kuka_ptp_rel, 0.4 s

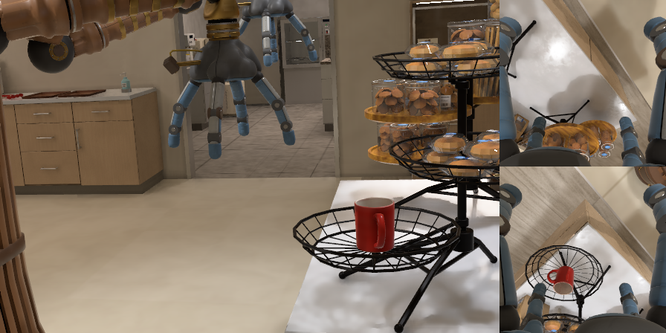R joints 51 98 -83 89 98 -97 -51, 740 -336 1233, 0 0 -100, 0 100 0, 195, tips 0 -110 179, 109 0 179, 0 109 179, -109 0 179. L joints 48 106 -77 92 -73 100 -126, 711 258 1339, 3 -2 -100, -99 -11 -2, 195, tips 0 110 179, 110 0 179, 0 -110 179, -110 0 179. Torso joints 417. Camera 1056 -1548 1446, -22 95 -21, 97 21 -6

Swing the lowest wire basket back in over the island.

R: PTP_REL {A1 -0.05, A2 -0.02, A3 0.00, A4 -0.13, A5 0.01, A6 -0.06, A7 -0.07}
R: GRIP(172.0)
R: SET_thumb({thumb_x 0.0, thumb_y 23.2, thumb_z 7.0})
R: SET_index({index_x -15.4, index_y 0.0, index_z 4.0})
R: SET_middle({middle_x 0.0, middle_y -15.4, middle_z 4.0})
R: SET_ring({ring_x 15.4, ring_y 0.0, ring_z 4.0})
L: PTP_REL {A1 -0.08, A2 0.03, A3 -0.02, A4 -0.12, A5 0.04, A6 0.07, A7 -0.03}
